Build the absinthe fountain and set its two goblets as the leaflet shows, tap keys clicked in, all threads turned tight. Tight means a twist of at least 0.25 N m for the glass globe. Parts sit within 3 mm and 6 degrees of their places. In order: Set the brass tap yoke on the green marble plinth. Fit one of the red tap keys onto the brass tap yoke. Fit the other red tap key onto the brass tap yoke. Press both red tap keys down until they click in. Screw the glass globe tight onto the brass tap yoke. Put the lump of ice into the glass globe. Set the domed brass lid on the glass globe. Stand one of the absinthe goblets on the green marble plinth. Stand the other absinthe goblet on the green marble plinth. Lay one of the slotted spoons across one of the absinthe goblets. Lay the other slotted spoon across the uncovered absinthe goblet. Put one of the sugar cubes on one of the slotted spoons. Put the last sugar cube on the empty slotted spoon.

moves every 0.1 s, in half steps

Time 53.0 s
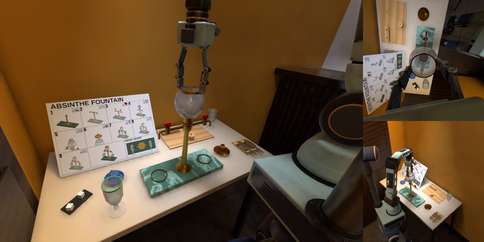C527 R507535388500600500572500431079e580442342

R499500496498608500500
R499500496498610502500
R499500496498610502500
R498500498498606500500
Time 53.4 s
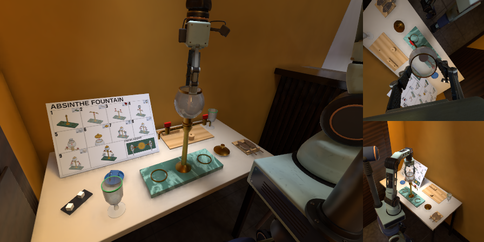C527 R507536387500600500499500400079e580442342

R498500498498584500500
R498498498498560500500
R498500498498542502510
R498500498498524502500
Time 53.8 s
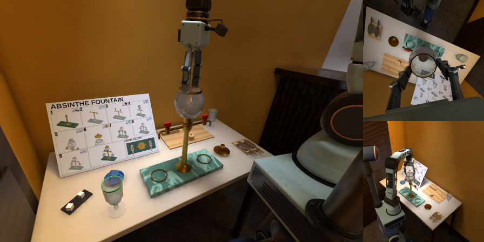C527 R507536387499600500458499409084e580442342

hold
R500502502500500500500
R500502502500490500500
R500500500500466500500
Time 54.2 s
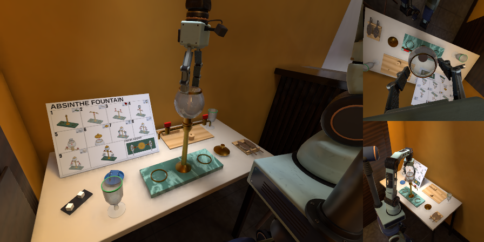C527 R507536387499600499459499409090e580442342

R500500500500438500500
R502500500500412500500
R500500500500396500500
R500500500502390500500
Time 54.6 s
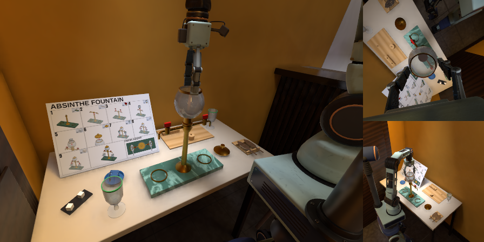C527 R507536387500600499527499404089e580442342

R500500500502390500500
R500500500500388500500
R500500500500388500500
R500500500500388500500
